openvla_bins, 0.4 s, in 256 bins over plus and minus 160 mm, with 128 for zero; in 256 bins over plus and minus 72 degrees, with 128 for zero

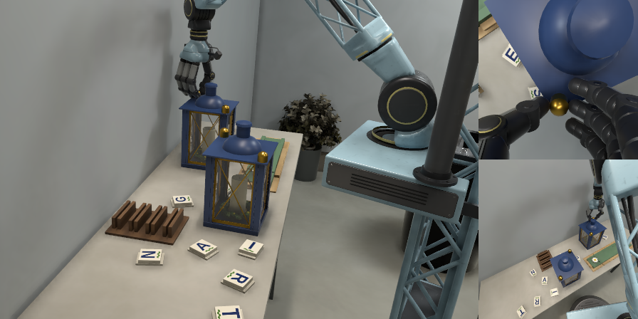R -148 -242 1652, -6 92 38, -68 24 -69, 24, tips 0 -24 176, 30 21 178, 0 24 178, -30 22 178. Camera 651, 7 -92 -38

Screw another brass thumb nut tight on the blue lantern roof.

128 128 128 128 134 130 10 128 137 124 128 124 126 128 123 126 128 125 126
